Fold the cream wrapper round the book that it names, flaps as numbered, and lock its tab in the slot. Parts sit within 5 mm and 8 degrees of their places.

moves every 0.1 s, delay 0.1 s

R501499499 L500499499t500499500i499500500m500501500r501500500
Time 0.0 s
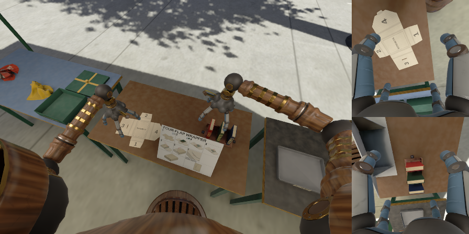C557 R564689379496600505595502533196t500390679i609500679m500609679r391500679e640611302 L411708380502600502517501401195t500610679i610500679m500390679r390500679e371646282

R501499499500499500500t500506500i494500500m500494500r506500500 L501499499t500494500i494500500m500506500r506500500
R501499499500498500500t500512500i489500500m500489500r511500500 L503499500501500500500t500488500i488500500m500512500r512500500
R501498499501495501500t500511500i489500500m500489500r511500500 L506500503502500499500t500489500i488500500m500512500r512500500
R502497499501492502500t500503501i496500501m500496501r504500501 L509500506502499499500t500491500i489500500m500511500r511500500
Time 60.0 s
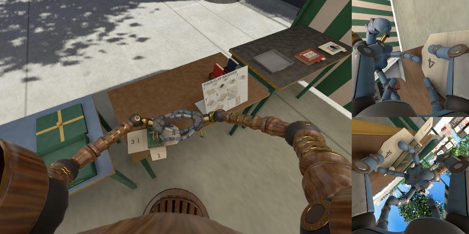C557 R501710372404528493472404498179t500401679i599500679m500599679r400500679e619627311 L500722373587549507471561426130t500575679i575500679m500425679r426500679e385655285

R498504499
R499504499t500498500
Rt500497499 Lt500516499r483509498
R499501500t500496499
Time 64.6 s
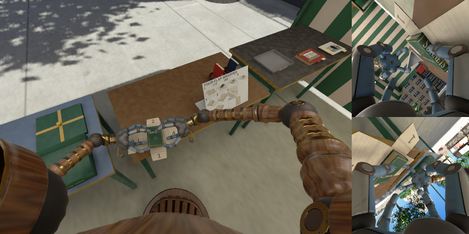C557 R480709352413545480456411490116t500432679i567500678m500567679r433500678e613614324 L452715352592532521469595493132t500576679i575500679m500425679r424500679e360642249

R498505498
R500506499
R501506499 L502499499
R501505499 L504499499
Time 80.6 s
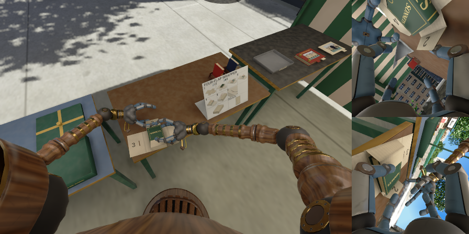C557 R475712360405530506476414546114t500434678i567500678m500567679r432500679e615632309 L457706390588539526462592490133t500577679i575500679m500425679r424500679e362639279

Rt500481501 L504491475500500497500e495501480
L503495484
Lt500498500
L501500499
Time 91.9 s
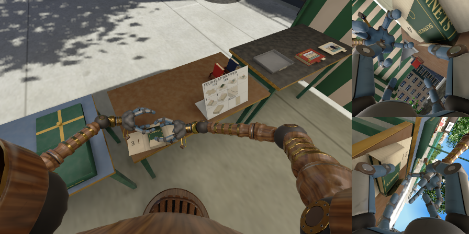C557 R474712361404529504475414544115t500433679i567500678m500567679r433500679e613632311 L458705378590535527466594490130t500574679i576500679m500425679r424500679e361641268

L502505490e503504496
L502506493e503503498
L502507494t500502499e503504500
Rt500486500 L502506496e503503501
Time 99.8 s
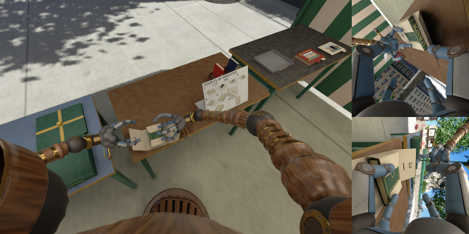C557 R474715366406520472467430563116t500432679i567500678m500567679r432501679e587630326 L433697356573548548469586460128t500573679i576500679m500425679r424500679e336603251

L467498490488491490500t500501500e503505468
Rt500499501r482488500 L465508485491493491500t500502500e506512467
R500504497 L475517487493496494500e507514482
L481521490493497495500t500502499e506513492
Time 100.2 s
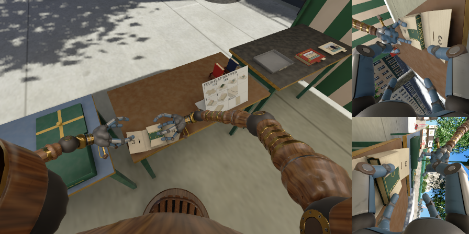C557 R474715366406520472467430563115t500432679i567500678m500567679r431501680e588630326 L422698353573547549486581443129t500574679i576500679m500425679r424500679e337605240

Rt500499500 L483523491493497495500e506512496
L487532491491496494500e507517501
Rr483488498 L491540491488494493500
L498536495486494493500
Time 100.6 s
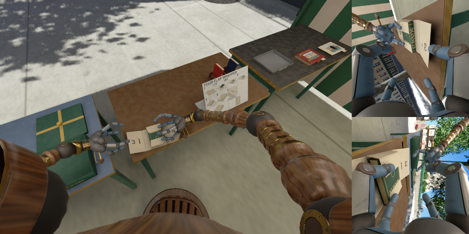C557 R474715366406520472467430563115t500433679i567500678m500567679r432501680e588630326 L415711349575547547497574432131t500575678i576500679m500425679r424500679e341613239

Rr483488498 L504526500486494494500e506514514
L505514501491496497500e504509508
L503504500
Rt500499499
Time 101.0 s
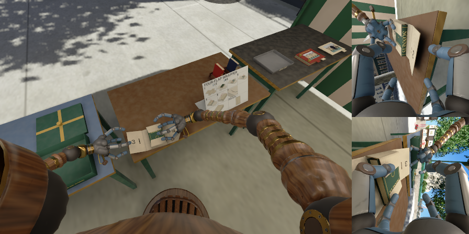C557 R474715366406520472467430563115t500432679i567500678m500567679r433501679e588630326 L416721348575548545507562422131t500576678i576500679m500425679r424500679e343617242

L500499499
Rr483487499
Rt500498500
hold
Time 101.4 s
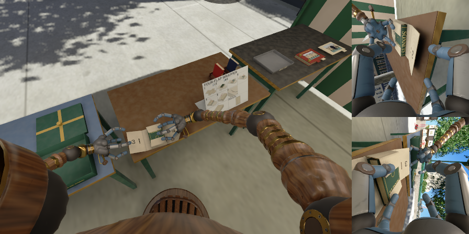C557 R474715366406520472467430563115t500432678i567500678m500567679r432500679e588630326 L416721349575548545507562422131t500576678i576500679m500425679r424500679e342617242

hold
R501504497 L514501502500502501500
L528503506499504502500
R502505497t500498501 L535502509499508502500e503506528
L535500510500510501500e505508531
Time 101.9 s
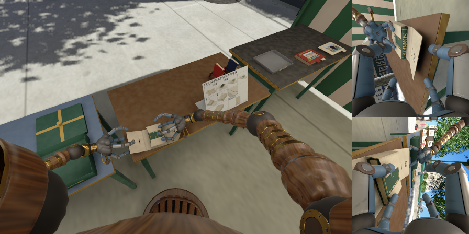C557 R474715366406519472467430563115t500432678i567500678m500567679r432500679e588630326 L424722350576550541502561421131t500576678i576500679m500425679r424500679e343618250

L534500510500511500500e504506536
L531500509500510500500e504504536
Rt500499500 L527498508500506500500e506507524
L523497507t500501501e507510509
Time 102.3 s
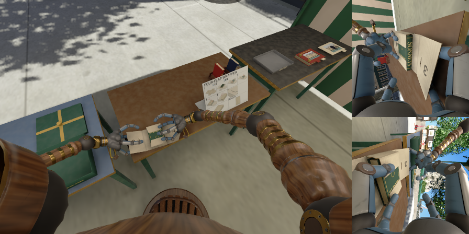C557 R474715366406519472467430563116t500432679i567500678m500567679r432500679e588630325 L438722354582550528490561421131t500575678i576500679m500425679r424500679e345621262

L518491505501500498500
L514485503502500496500
L512481503502500495500
L513481504502500494500
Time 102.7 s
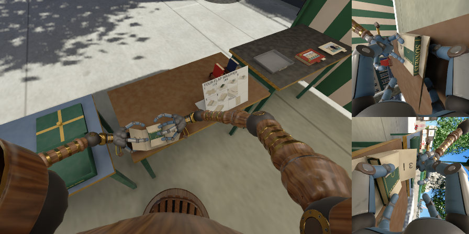C557 R474715366406519472467430563115t500432679i567500678m500567679r432500679e588630325 L445718356584547528491562422132t500576679i576500679m500425679r424500679e346623261

Rr484486498 L516483505503500493500t500499500
L518486505503500493500r501499501
L519490505503500493500e512517499
Rr484486499 L518494505502500493500r502498501
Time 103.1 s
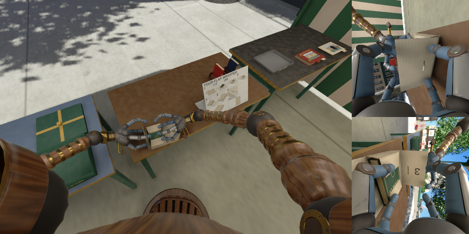C557 R474715366406519472467430563115t500432679i567500678m500567679r432500679e587630325 L451711359588538530498566425131t500576679i576500679m500425679r423501679e350629259

L511497503
L505499501501500499500r502499500
Lr502499500
hold
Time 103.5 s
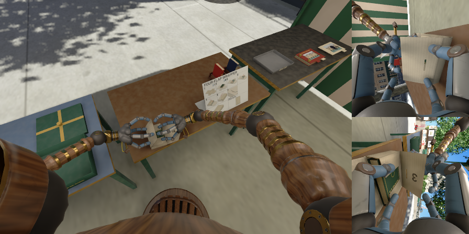C557 R474715366406519472467430563115t500432679i567500678m500567679r432500679e587630325 L455710360589533531501567426131t500576679i576500679m500425679r424500679e352632259

hold
Rr485486499 Lr501500499
L503500500501500498500r500500499
R502504498 L506501501502500495500
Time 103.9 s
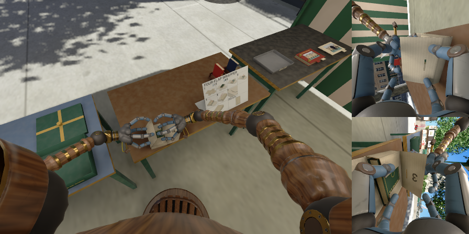C557 R474715366406519472467430563115t500432679i567500678m500567679r432500679e587630325 L455710360589533531501567426131t500576679i576500679m500425679r426499679e353633258

L509502502502500495500r499501500
L509503503501500497500r499501500
R502503498 L508504503501500498500
R504499500 L508504502
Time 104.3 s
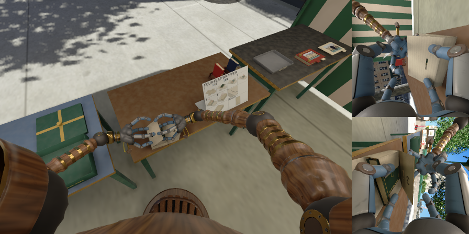C557 R474715366406519472467430563116t500432679i567500678m500567679r432500679e587630326 L458710361591527531504568427131t500576679i576500679m500425679r425500679e357638258

R511498503r485487500 L507503501
R521498507r487490500
R530498510r489491499 L502501500
R536497511t500501500r491492499 L503503500t500503499
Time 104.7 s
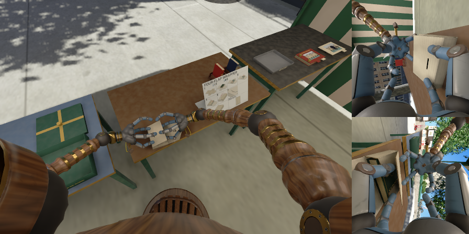C557 R480713368406519472467431564116t500431679i567500678m500567679r428493679e591628325 L460711362591526531505568427129t500573679i576500679m500425679r425500678e358640258

R533496510503499499500t500494500i507500500m500507500r485493498 L504504500
R525495510510497499500t500487500i513500501m500513501r479498498 L504503499t500503499
R519494509514495499500t500479499i517500500m500517500r474501496 L503502499t500501500
R517494508516495499500t500476498i517500500m500517500r474504496 L502502500t500499500
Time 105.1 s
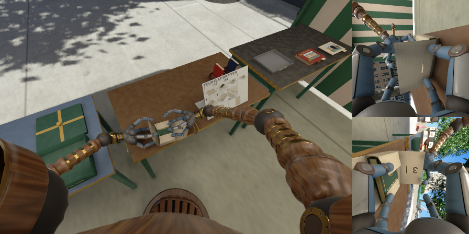C557 R492711373407522471465425556133t500424679i576500679m500576679r414489678e596625326 L461713362591526531505568427132t500577678i576500679m500425679r425500678e359641258

R516494506517494500500t500479498r481504497 Lt500499501
R517496506517494500500t500481498i506500500r490504499
R517499506517494500500t500482497r499501500
R517501505518494501500t500481497r513505503
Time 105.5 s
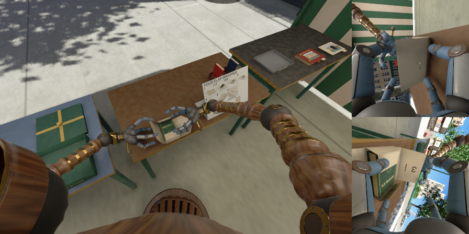C557 R499709376409529470461414534155t500415679i589500679m500589679r393495675e601620327 L462714362591526531505569427131t500576679i576500679m500425679r425500678e360642259

R515502504518494502500r516505504
R513501503518494502500t500479497r514504503
R511501503518494502500t500477496
R509500502517494503500t500477496
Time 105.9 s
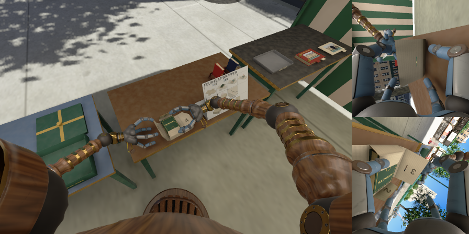C557 R504707378411535470461408509155t500415679i590500679m500590679r408499679e605618327 L461714362591526531505569427131t500576679i576500679m500425679r425500678e360642259

R507501500514494503500t500476496
R506504499511496502500
R503508498507498502500t500478496
R500513498t500477495
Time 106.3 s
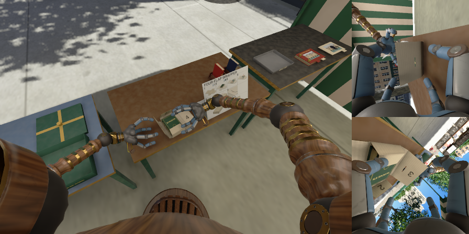C557 R506707378412537470464407490157t500413679i590500679m500590679r410499679e607617326 L461714362591526531505569427131t500576679i576500679m500425679r425500678e360642259

R498516497
R496518497501499501500t500471495
R495517496t500467495
Rt500461494
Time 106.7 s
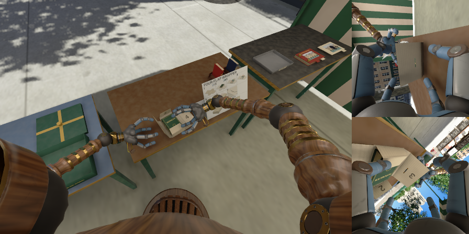C557 R506710379413539470462408488146t500424679i590500679m500590679r410499679e604618327 L461714363591526531505569427131t500576679i576500679m500425679r425500678e360642260

Rt500457492
Rt500455491
Rt500453490
Rt500451489
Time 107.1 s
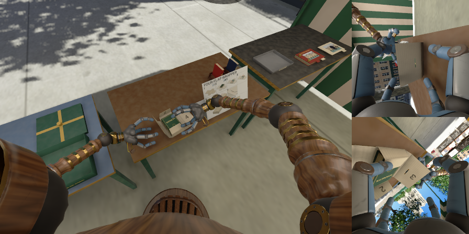C557 R506710379414541470461409488145t500425679i590500679m500590679r410499679e605617328 L461714363591526531505569427131t500576679i576500679m500425679r425500678e360642260

R496512496t500450488
Rt500450488
hold
L500501501
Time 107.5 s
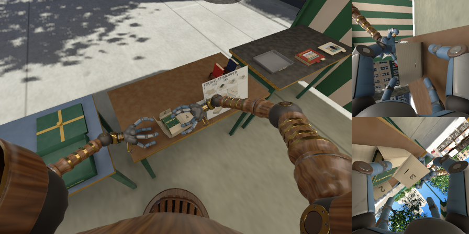C556 R506710379414541470461409488147t500423679i590500679m500590679r410499679e605617328 L461714363591526531505569427131t500576679i576500679m500425679r425500678e360642260

hold
Rt500450488
hold
hold
R497510496 L498499504500501500500e497496509
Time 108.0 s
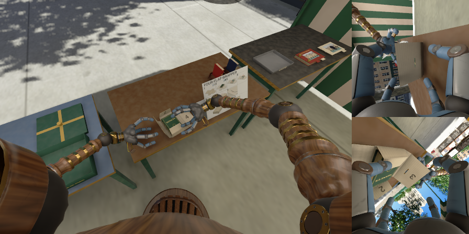C556 R506709379414541470461409488147t500423679i590500679m500590679r410499679e605617328 L461714363591526531505569427131t500576679i576500679m500425679r425500678e360642260

R497507496 L496499509499503501500e496494518
R498507497t500451488 L492498517499506502500
R499507497 L490496524499509503500e501494536
R500508497 L487496533499512505500e508496544
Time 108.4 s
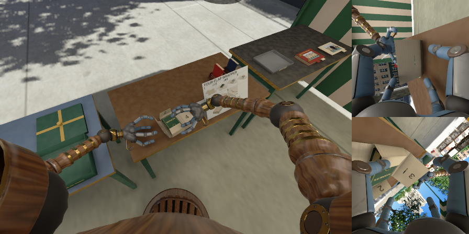C556 R505708379413540470462408488154t500417679i590500679m500590679r410499679e606616328 L459713369593528525499568427131t500576679i576500679m500425679r425500678e359639271

R501509497500500504500 L486496538499514507500e515499550
R502510497500500505500 L488497537499514508500e516495553
R503510497500501505500 L493497535499513509500
R503510497499501506500 L499497535500512510500
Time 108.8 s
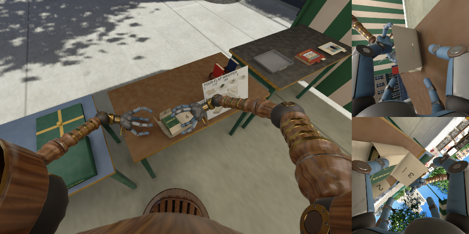C557 R506707378412538470464407489155t500415679i590500679m500590679r410499679e607617326 L453712383593538505477565428131t500576679i576500679m500425679r425500678e366635294

R504510496499501506500t500457488 L505498536501511511500
R505510496499501507500t500457487 L512499538501510512500e526475560
R506510496498501507500t500457487 L518498538501510511500e534475560
R507511495498502507500 L524498535502508509500e538481554
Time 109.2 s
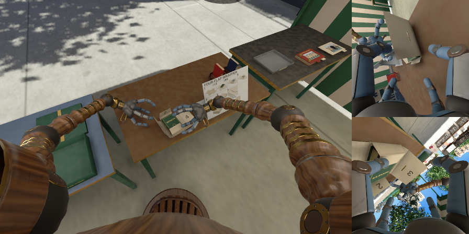C557 R507707378409532472470405490157t500414679i590500679m500590679r410499679e607621324 L455712399585552489455560434131t500576679i576500679m500425679r425500678e377625320

R507511495498502507500 L528500531502507507500
R505511494498501505500 L533500530501505505500
L537500529501504503500
L537500527501503502500
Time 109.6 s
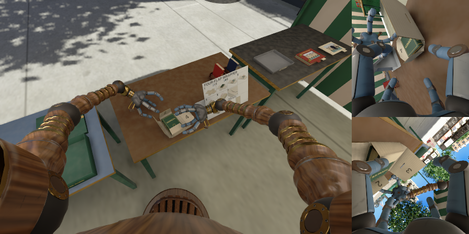C557 R509706378407525473477403491157t500413679i590500679m500590679r410499679e607624321 L468712413579559481443557441131t500576679i576500679m500425679r425500678e399621337

L534500523
L525501513
L515501503
L508501499
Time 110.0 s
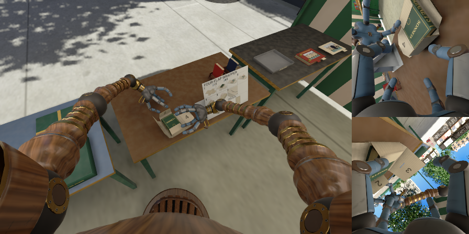C557 R508706378407524473478403491157t500413679i590500679m500590679r410499679e606625321 L480713421577560479441556442131t500576679i576500679m500425679r425500678e415620344

L505500498
L503500498
Rt500458487
hold
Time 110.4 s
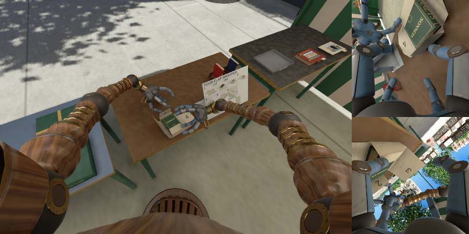C557 R509706378407524473477403491157t500413679i590500679m500590679r410499679e607625321 L483713421577560480441557442131t500576679i576500679m500425679r425500678e416621344

hold
hold
hold
L501498498
L501498497
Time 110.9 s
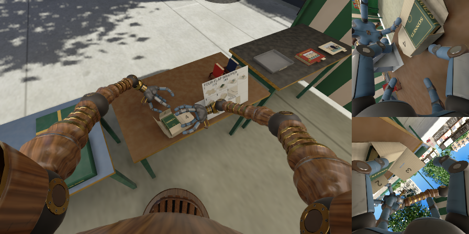C557 R508706378407524473477403491157t500413679i590500679m500590679r410499679e606625321 L483713421577560480441557442131t500576679i576500679m500425679r425500678e415621343

hold
L500499497
hold
hold
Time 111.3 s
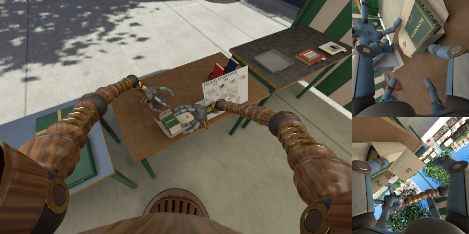C557 R508706378407524473477403491157t500413679i590500679m500590679r410499679e606625321 L482713420577560480441557442131t500576679i576500679m500425679r425500678e414621343

R501509495 L503499497
R501506496 L505499495
R502504496 L505499493
R503504496 L504499492
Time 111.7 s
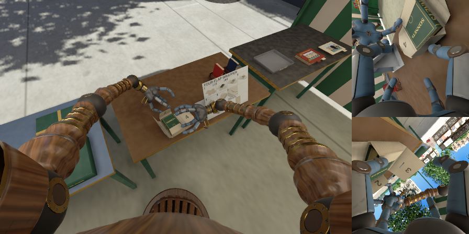C557 R508705378407524473478403492161t500410679i590500679m500590679r410499679e607624321 L484713419577560480441557442131t500576679i576500679m500425679r425500678e411621342

R503504496 L505497491
R504505495t500465488 L507495489
Rt500468488 L509494486
R504508495t500470489 L510495483
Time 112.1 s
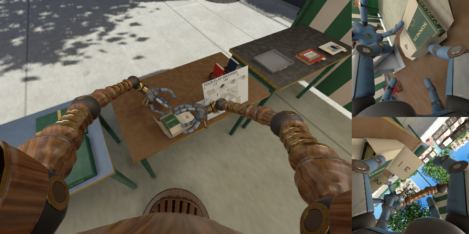C557 R509704377407523473478403492166t500404678i590500679m500590679r410499679e608624320 L486712415577560480441557442131t500576679i576500679m500425679r425500678e404622339

Rt500471490 L511497482
R503507496t500474492 L511499484500501500500
Rt500476493 L507499490
Rt500477493
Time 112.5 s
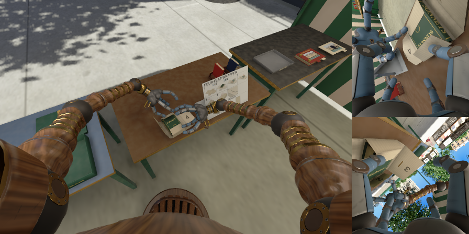C557 R509704377407524473478403492166t500404678i590500679m500590679r410499679e609624320 L491711409577560480441557443131t500576679i576500679m500425679r425500678e399623336

Rt500479493
Rt500480494
Rt500481494
Rt500481495
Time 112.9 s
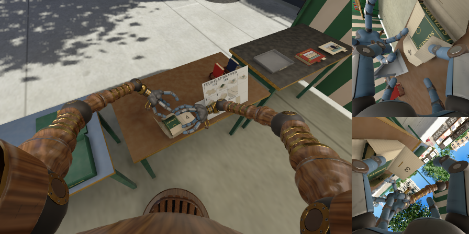C557 R509704377407523473478403492164t500406677i590500679m500590679r410499679e609624320 L490711408577560479441556443131t500576679i576500679m500425679r425500678e399623335

Rt500482496
R502505497t500483496
Rt500484497 L501500499
Rt500485497 L501500500
Rt500486498
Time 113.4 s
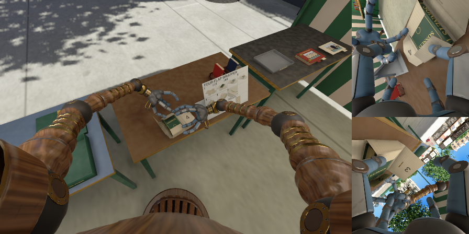C557 R509705377407524473478403492163t500407678i590500679m500590679r410499679e609624320 L491711409577560479441556443131t500576679i576500679m500425679r425500678e399623336

L500500499t500500499
Rt500486498
Rt500487498
Lt500501500
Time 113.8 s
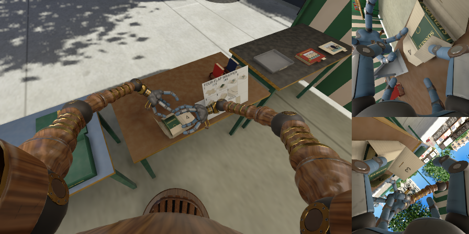C557 R509705377407524473477403492162t500409678i590500679m500590679r410499679e609624320 L490711408577560479441556443131t500575678i576500679m500425679r425500678e399623335

Rt500487498
Rt500488498 L504500495
R500503498 L507502490
L508503489t500501501
Rt500488498 L507503491
